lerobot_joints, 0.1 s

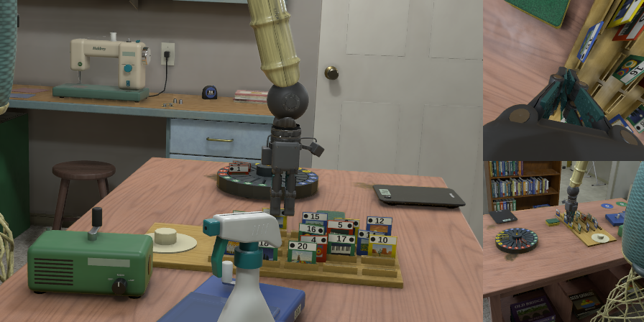R joints 118 11 -7 102 4 -15 6, 699 -367 830, 0 0 -100, -38 -92 0, 2. Torso joints 761. Base. Camera -16 -1784 1271, 39 90 -21, 92 -39 4
{"j1.pos": 117.7, "j2.pos": 10.7, "j3.pos": -6.8, "j4.pos": 101.6, "j5.pos": 4.4, "j6.pos": -15.4, "j7.pos": 5.6, "grip.pos": 2, "t1.pos": 761.0, "forward.pos": 0.0, "left.pos": 0.0, "turn_left.pos": 0.0}

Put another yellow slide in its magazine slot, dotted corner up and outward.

{"j1.pos": 118.0, "j2.pos": 10.7, "j3.pos": -6.9, "j4.pos": 101.8, "j5.pos": 4.4, "j6.pos": -15.4, "j7.pos": 5.6, "grip.pos": 0, "t1.pos": 761.1, "forward.pos": 0.0, "left.pos": 0.0, "turn_left.pos": 0.0}
